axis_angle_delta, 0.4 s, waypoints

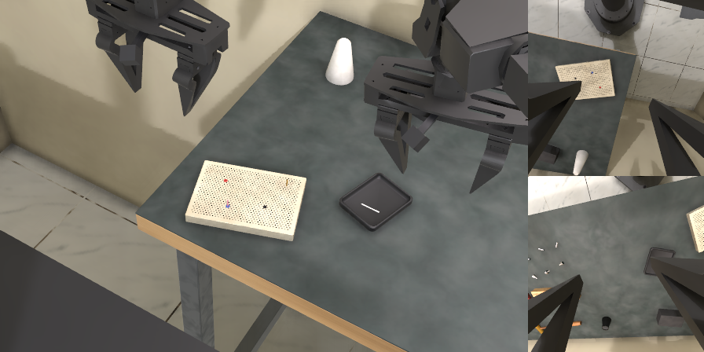R 380 -181 197, 5 -9 -99, -7 99 -9, 66. L 329 111 198, -1 -3 -100, 6 100 -4, 66. Camera -139 -268 732, 59 32 -74, 51 -86 3

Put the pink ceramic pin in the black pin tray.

left position: 0.3 -0.4 -0.6; rotation: -0.08 -0.19 -0.98 1.9; gripper: 6.3
